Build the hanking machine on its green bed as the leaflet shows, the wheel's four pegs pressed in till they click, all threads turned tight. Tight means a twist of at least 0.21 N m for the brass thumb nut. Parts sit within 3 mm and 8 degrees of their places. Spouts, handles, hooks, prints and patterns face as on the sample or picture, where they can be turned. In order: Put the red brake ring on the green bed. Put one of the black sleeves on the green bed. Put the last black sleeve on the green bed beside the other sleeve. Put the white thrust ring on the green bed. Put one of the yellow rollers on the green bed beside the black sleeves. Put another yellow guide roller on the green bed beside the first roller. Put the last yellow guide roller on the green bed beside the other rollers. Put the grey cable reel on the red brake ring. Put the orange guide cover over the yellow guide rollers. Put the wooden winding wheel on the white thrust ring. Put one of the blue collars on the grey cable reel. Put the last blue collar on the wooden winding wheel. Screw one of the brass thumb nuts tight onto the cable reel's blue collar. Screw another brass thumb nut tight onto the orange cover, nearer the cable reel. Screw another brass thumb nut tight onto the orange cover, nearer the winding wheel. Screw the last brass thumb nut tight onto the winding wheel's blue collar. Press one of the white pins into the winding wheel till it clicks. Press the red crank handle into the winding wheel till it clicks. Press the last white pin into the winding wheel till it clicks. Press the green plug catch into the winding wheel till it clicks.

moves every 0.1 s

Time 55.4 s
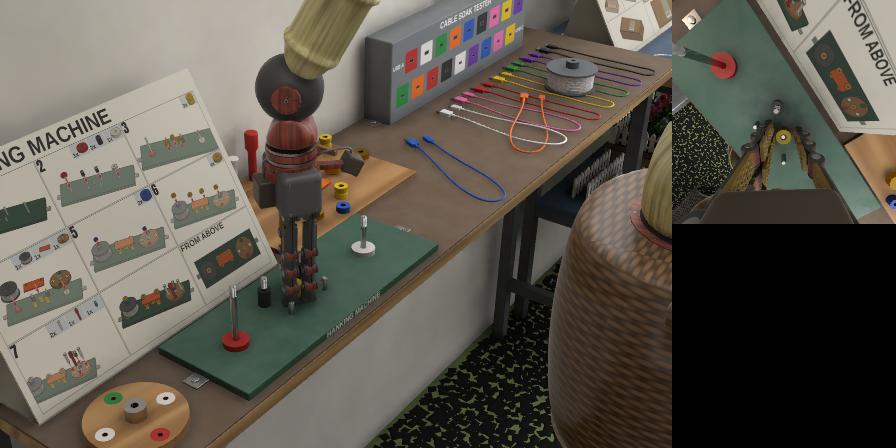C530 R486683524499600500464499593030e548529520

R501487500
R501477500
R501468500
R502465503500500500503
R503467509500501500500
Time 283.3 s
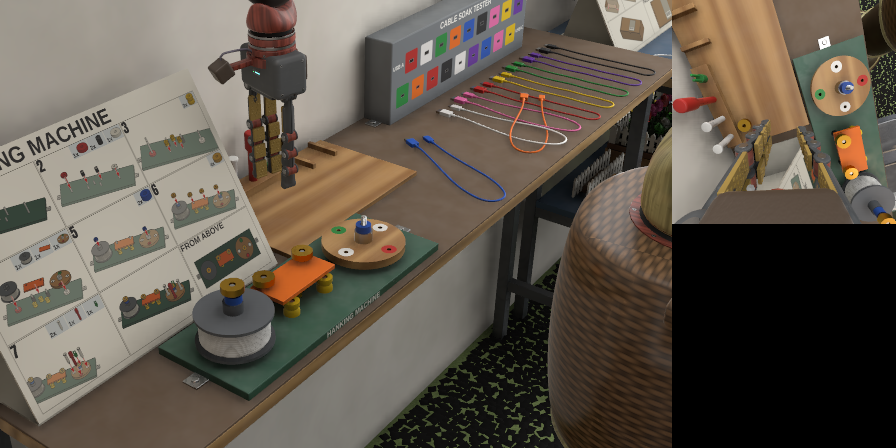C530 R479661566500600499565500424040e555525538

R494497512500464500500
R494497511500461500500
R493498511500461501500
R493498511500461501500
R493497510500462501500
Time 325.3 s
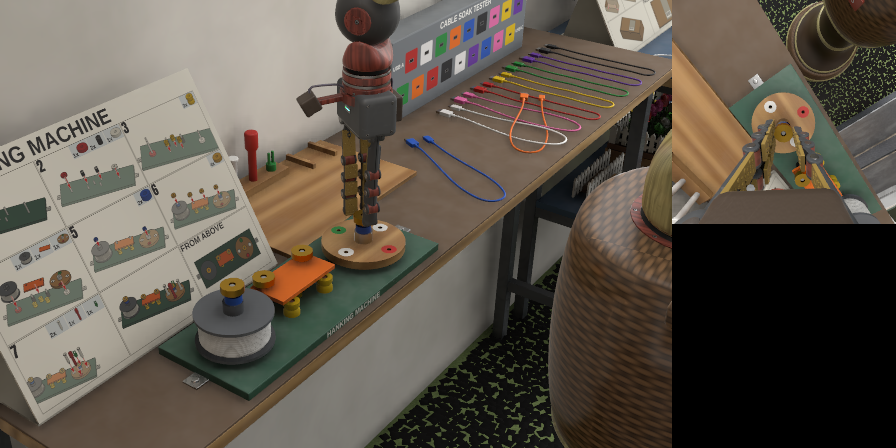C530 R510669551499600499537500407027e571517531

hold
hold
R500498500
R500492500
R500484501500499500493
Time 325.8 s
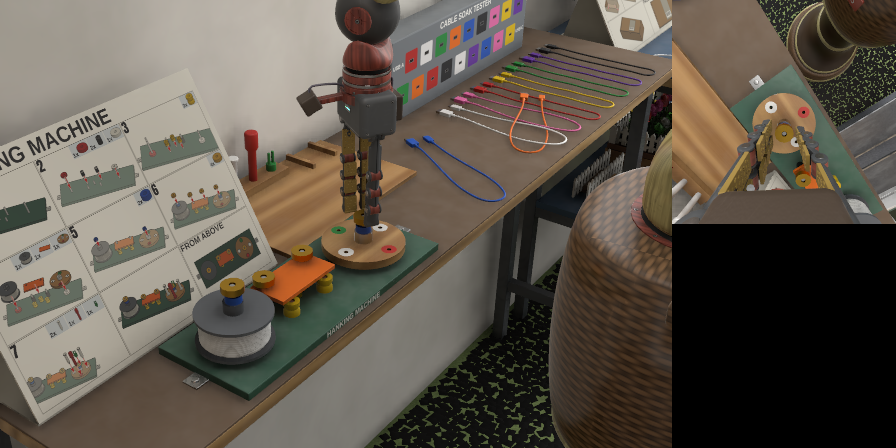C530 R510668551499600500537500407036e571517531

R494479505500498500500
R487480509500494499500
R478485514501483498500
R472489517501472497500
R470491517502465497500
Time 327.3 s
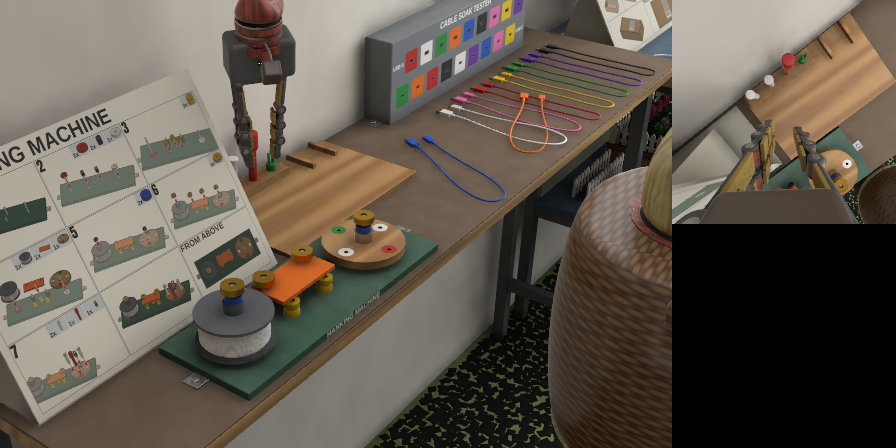C530 R471656574495599515593499538029e554524537

R472496517503463503500
R471497518503465503500
R471499517502469503500
R475501515501479502500
R481502512501489502500
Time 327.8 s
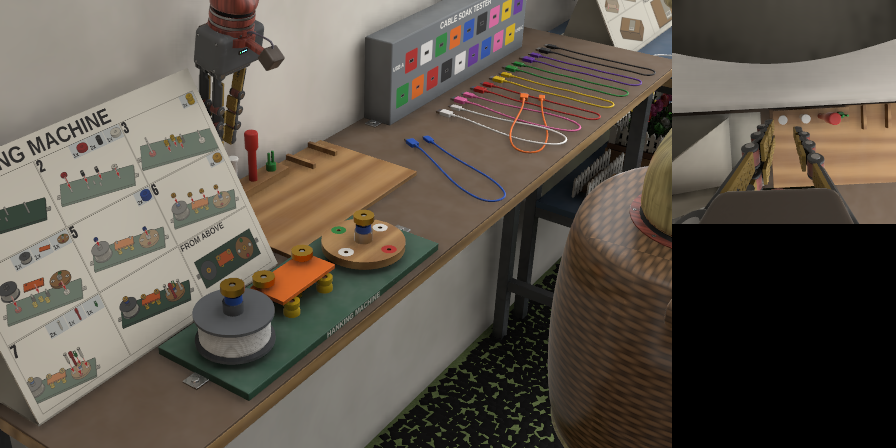C530 R456656582484598512559500581029e549529542

R490506506
R498507502
R502505499
R502500500
hold
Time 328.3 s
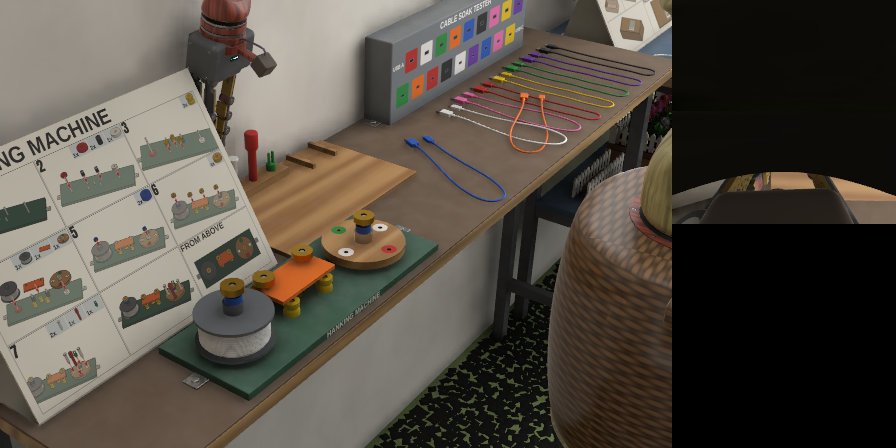C530 R453659584482598512556500583029e546532544

hold
R502506500
R503513501
R503520501
R502520501
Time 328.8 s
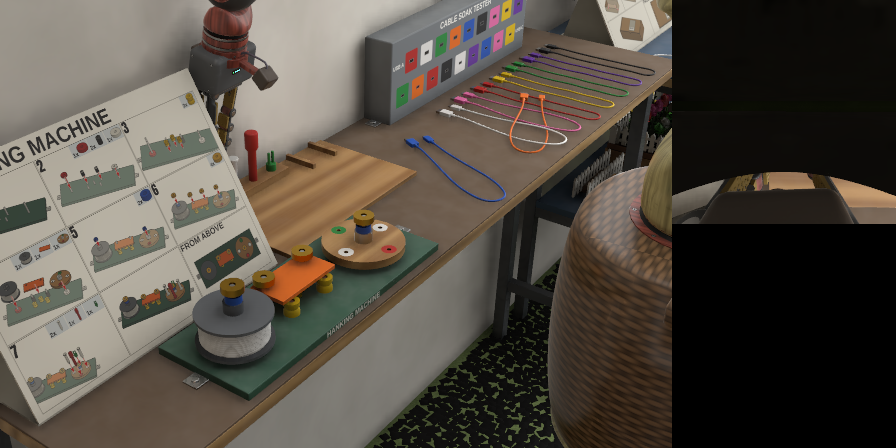C530 R454665584482598512556500583029e545534544

R502517500
R502510500
R502504500
hold
hold
R501498500500500500471
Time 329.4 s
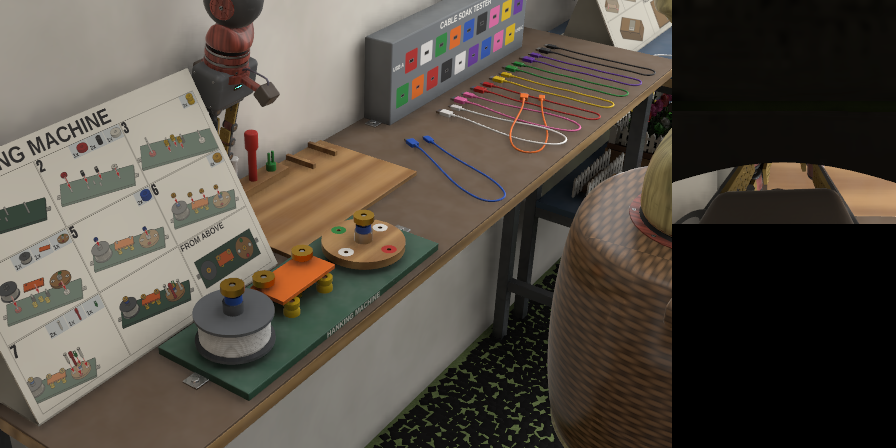C530 R454670584482598512556500583029e543537545

hold
hold
hold
hold
hold
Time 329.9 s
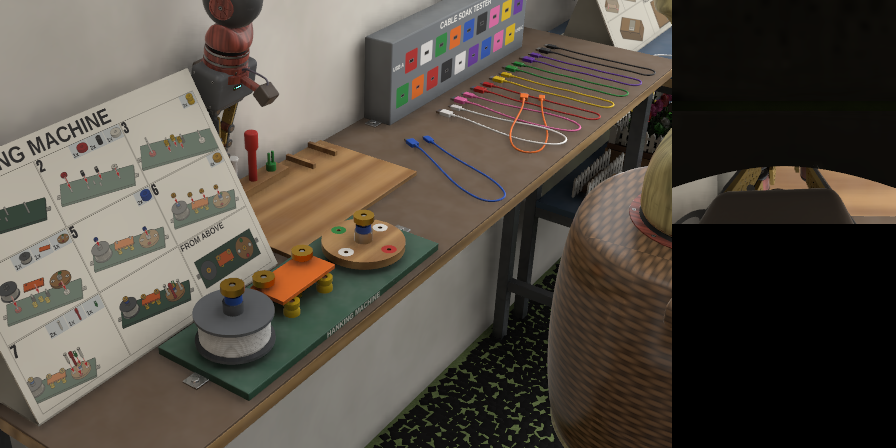C530 R454670584482598512556500583016e543537545

hold
hold
hold
hold
hold
R502494500
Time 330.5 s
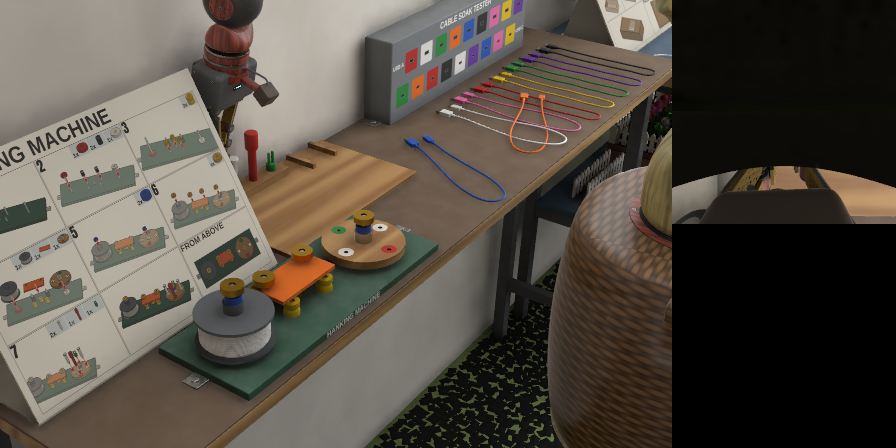C530 R454670584482598512556500583015e543537545

R502489500
R501485501
R501483501
R501481500
R501480500
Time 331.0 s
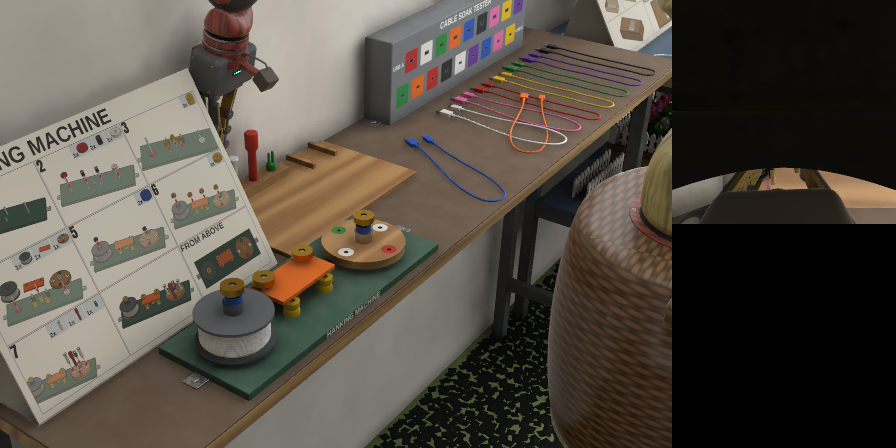C530 R454663584482598512556500583015e545534544

R501483500
R501487500
hold
hold
hold
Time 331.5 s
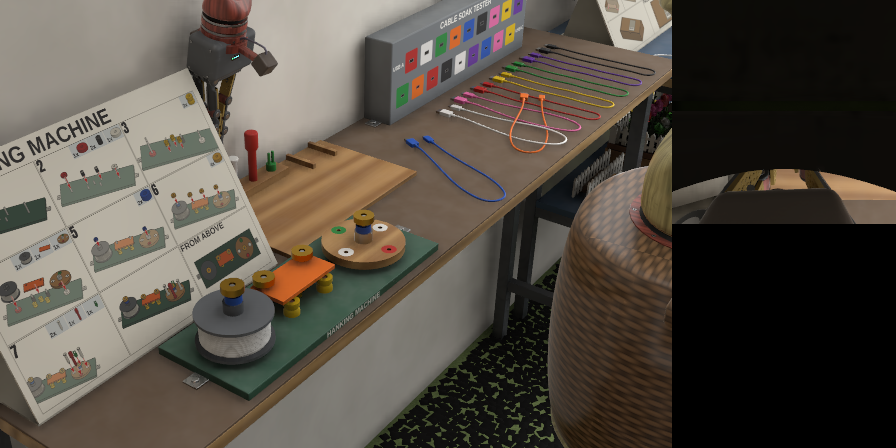C530 R454659584482598512556500583015e547532544

hold
R502489500
R502481500
R503476499
R507478496
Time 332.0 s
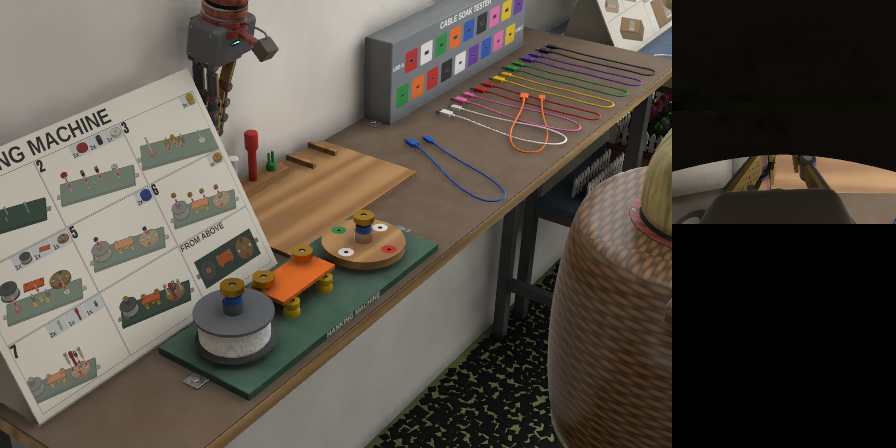C530 R454652584482598512556500583015e549529543

R516480488
R527485479
R538490471
R543493466500498500500
R546496464499491499500
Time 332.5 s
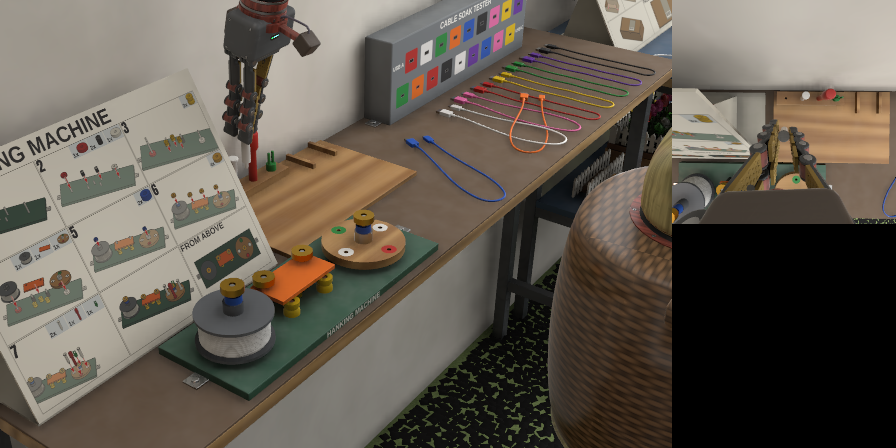C530 R470647570481597512554500584015e562519535

R546499463499484499500
R545501464499478499500
R544502465499476499500
R543502466499475499500
R541504467499476499500
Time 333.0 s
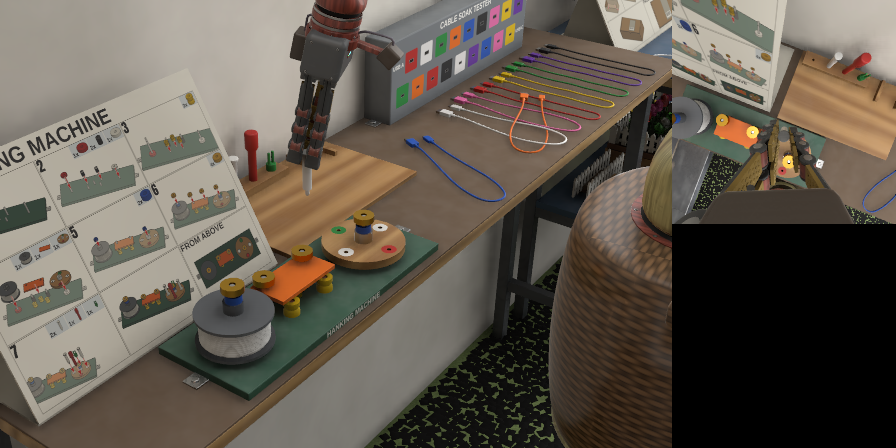C530 R493648552478598504518500598015e579510527

R537506470499479499500
R531510475499484499500
R521513484499491500500
R512517491
R505516497500499500500
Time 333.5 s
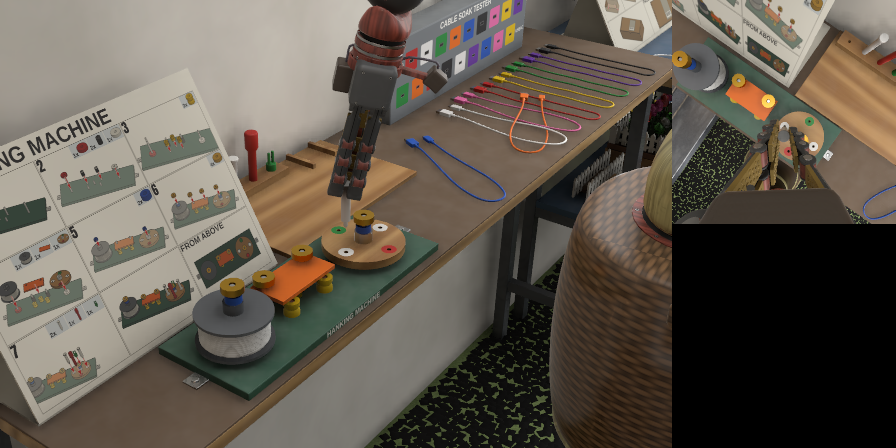C530 R504655543479598499499500600015e585509524

R503513499
R502507500
hold
hold
R503502501
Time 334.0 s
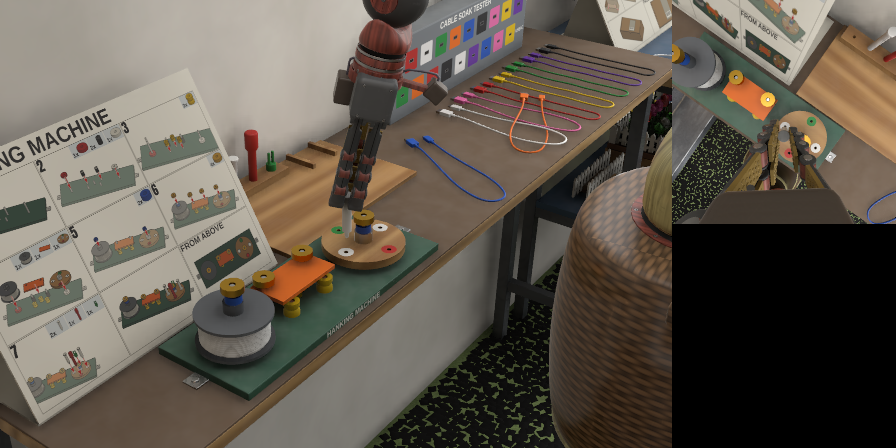C530 R504659542479598500498500600014e583511525

R503506502
R503509502499500501500
R503508501
R502507500
R500504500
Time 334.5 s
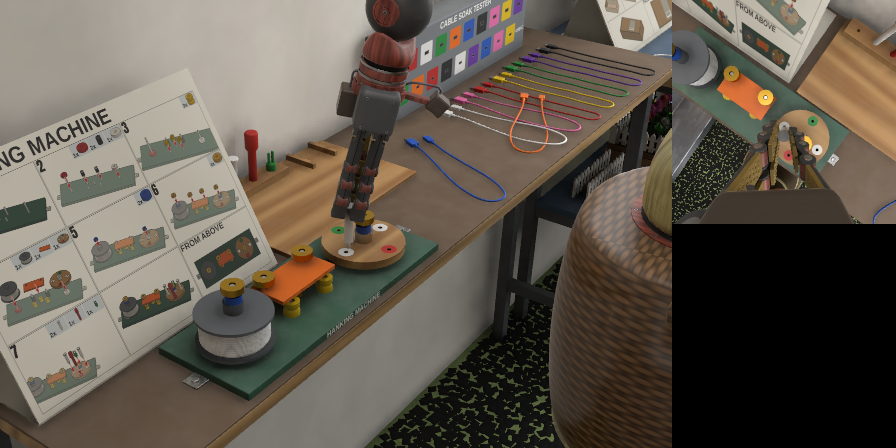C530 R505663543478598499498501600014e581512526

R498504500
R498504500
R499504499502500499500
R501504499503500498500
R501504498
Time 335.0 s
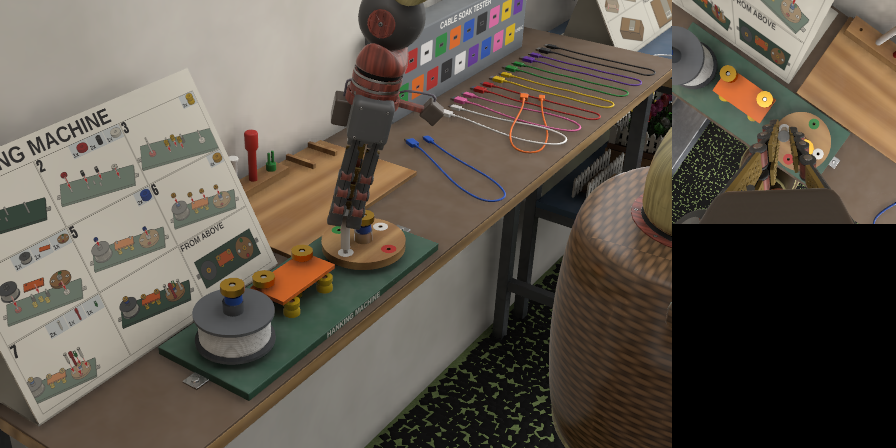C530 R504666542480598502498498600014e577514526

R501505499501500499500
hold
hold
hold
R503505500e492502502
R503507500e490504503
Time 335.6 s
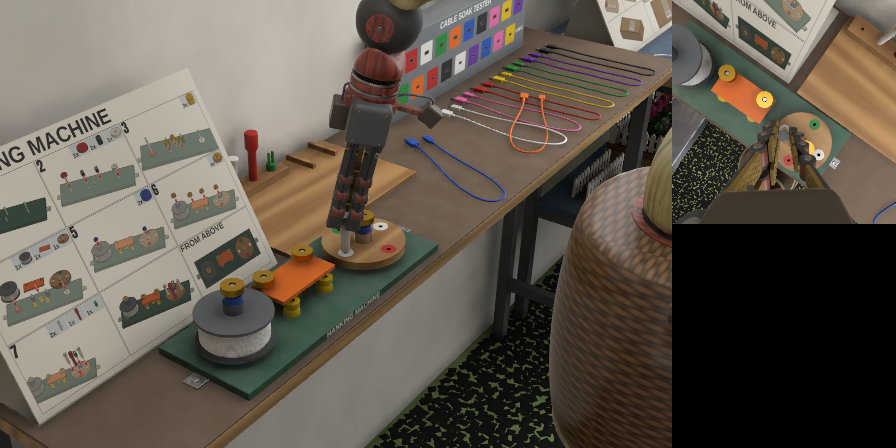C530 R503667542480598502498497600014e575514526

R504510500e490505503
R504512500e490507502
R504512499e490507502
R505512499e490507502
R505512499500500499500e490507502
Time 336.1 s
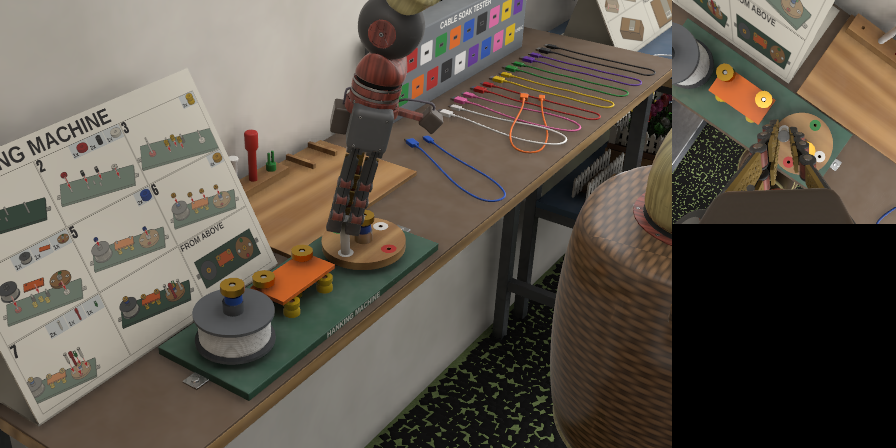C530 R503668542479598503498497600014e574515526

R505512499e490507502
Re491506502
hold
hold
R504507499499500499500
R504504500
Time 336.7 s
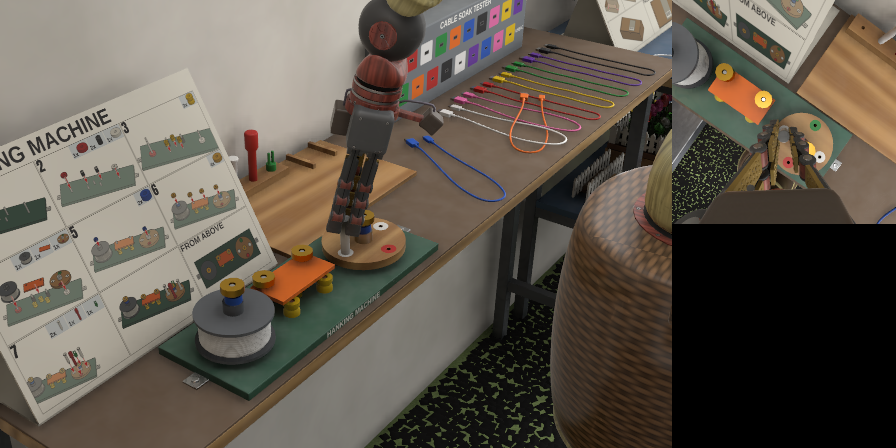C530 R503668542479598503498497600014e574515526

R504500501497500500500
R504497502497500501512
R504497501498500501500
hold
hold
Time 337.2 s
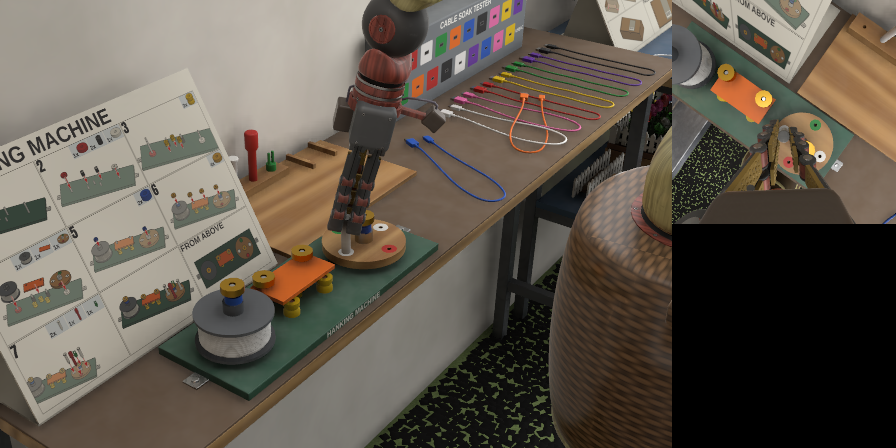C530 R504668543478597500498500600014e576515527

hold
hold
hold
hold
R502497501
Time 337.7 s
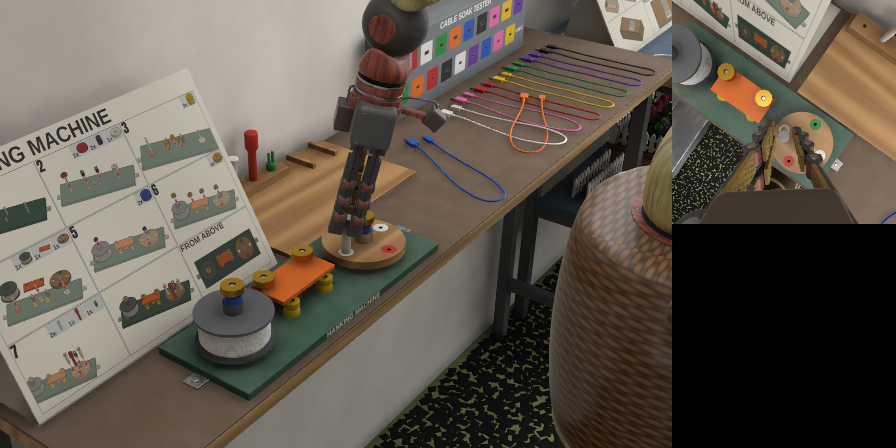C530 R504668543478598500498500600026e576515527

R502490501
R501482501
R500477502
R498475505499500500507
R492477515499502500500
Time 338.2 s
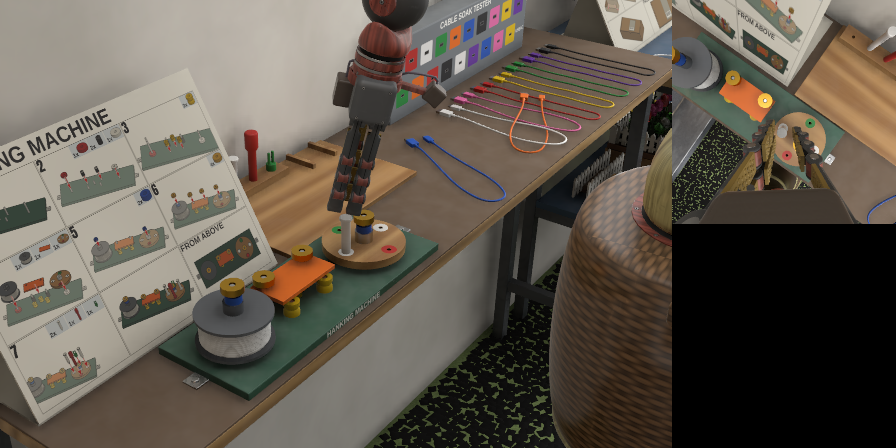C530 R504659544478598499498501600026e581511526

R483481528500504501500
R476485540500507501500
R473488546500510501500
R471488550501513502500
R471490550501513502500
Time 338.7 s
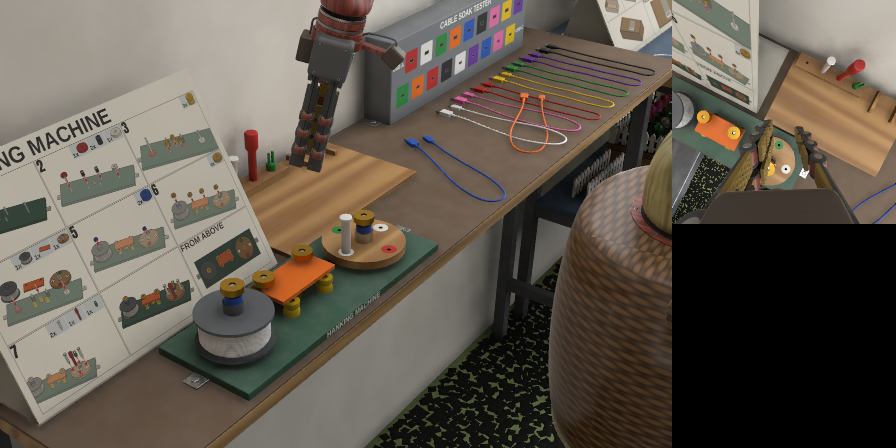C530 R490652566476597503515501599033e576512533

R472490549502513502500
R472492549502512503500
R472493548502512503500
R473494546501512502500
R475495542501510502500
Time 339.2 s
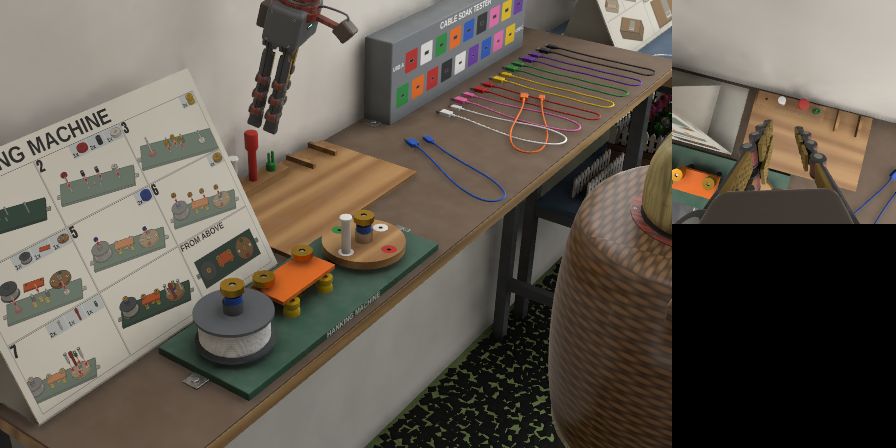C530 R475649591475596509535501594033e566518543

R478497538501508502500
R484500530
R489502521501502501500
R495505511
R499507504
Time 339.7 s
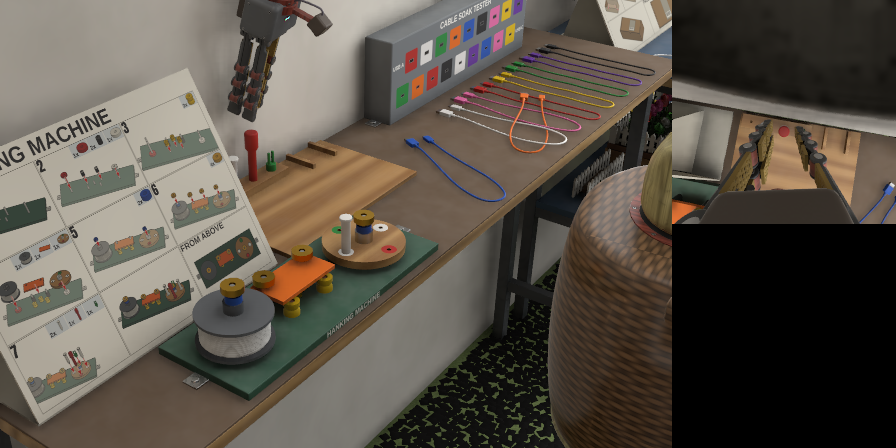C530 R467651603474596511541501591033e559524550

R501504500
hold
R502499500
hold
hold
hold
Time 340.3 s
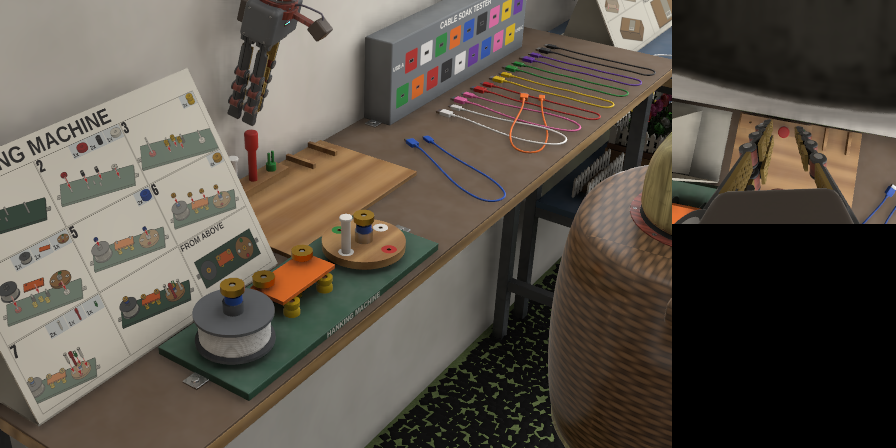C530 R468652602474596511541500591033e559525551

R502503500
R502509500
R502516499
R501518499501500500500
R502518500
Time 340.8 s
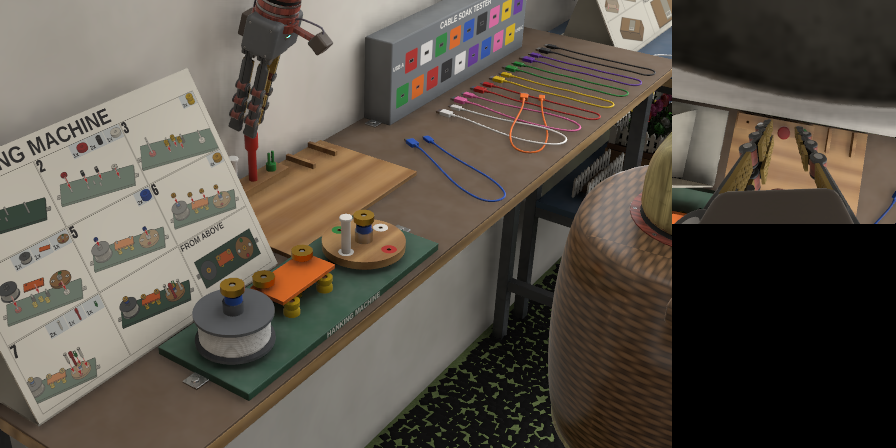C530 R468658602474596512541500591033e557528552

R502515500
R502512500
R502508500
hold
R501499500
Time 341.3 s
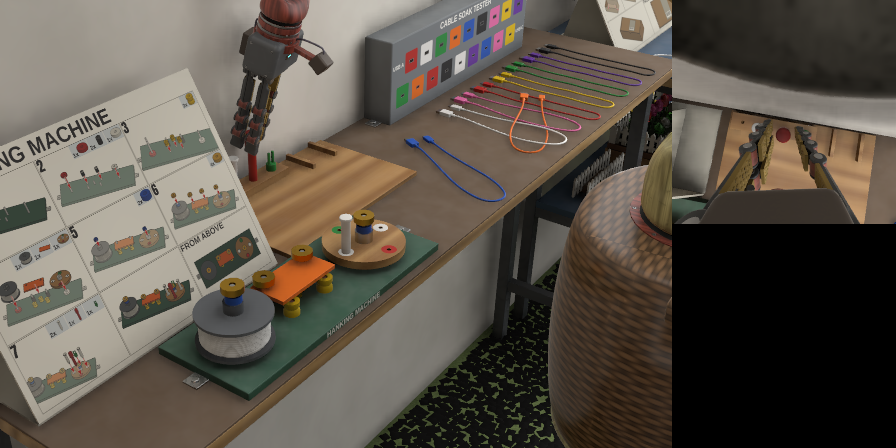C530 R468665602474596512541499591033e554530553

hold
R501498500500500500467
hold
hold
hold
hold
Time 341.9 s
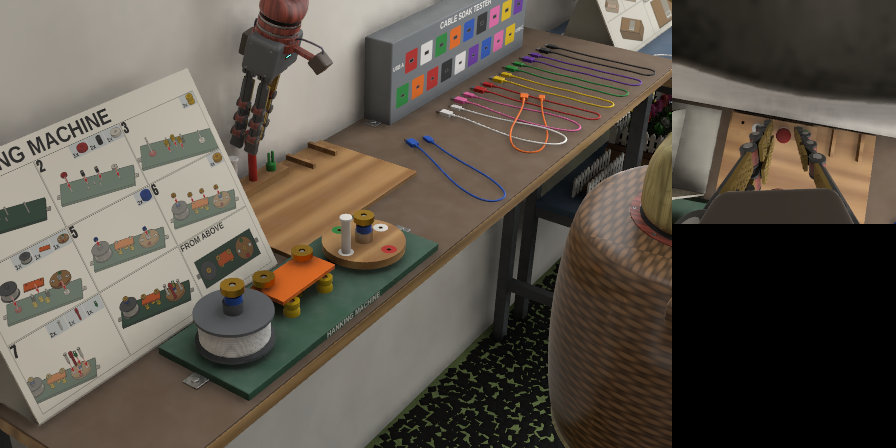C530 R468664602474596512541499591030e554530553

hold
hold
hold
hold
hold
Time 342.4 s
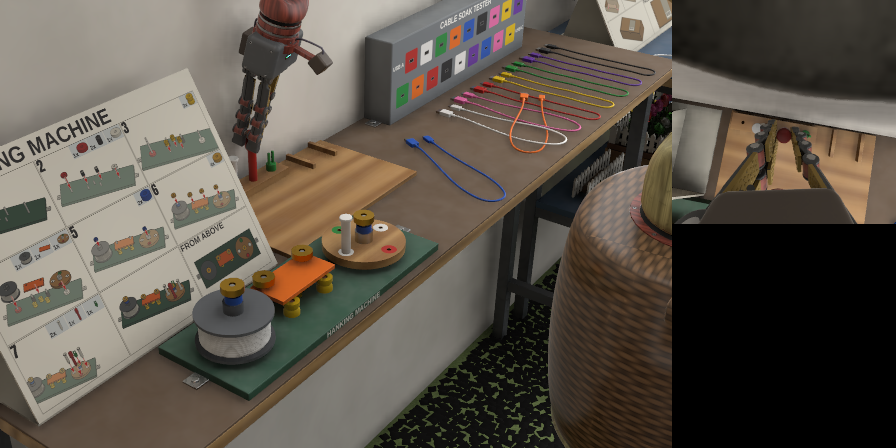C530 R468664602474596512541499591020e554530553

R502496500
R502492500
R501487500
R501484500
R501483500
